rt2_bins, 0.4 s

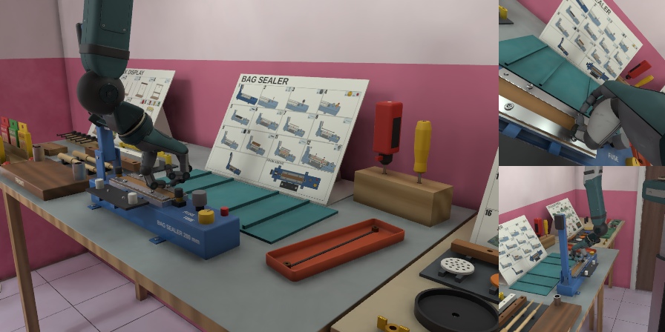R 325 -345 869, 6 -1 -100, 52 -85 4, 2, tips 19 35 105, 19 59 107, 7 45 70. Base. Camera -499 -459 1138, 96 -5 -26, -6 -100 -1

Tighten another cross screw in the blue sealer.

0 128 128 128 128 128 128 255 121 131 128 134 124 128 128 128 128 128 128 128
